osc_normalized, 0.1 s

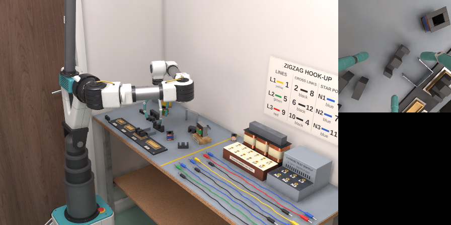R 475 -51 872, -1 0 -100, -99 -16 1, 110, tips 0 -62 200, 53 31 199, -53 31 200. Base. Camera -622 -1761 1837, 51 75 -42, 82 -57 0

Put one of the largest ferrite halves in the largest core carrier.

[-0.002, -0.003, -0.008, 0.000, 0.000, 0.000, -0.27, 0.000, 0.000, 0.000, 0.000, 0.000, 0.000, 0.000, 0.000, 0.000, 0.000, 0.000, 0.000]
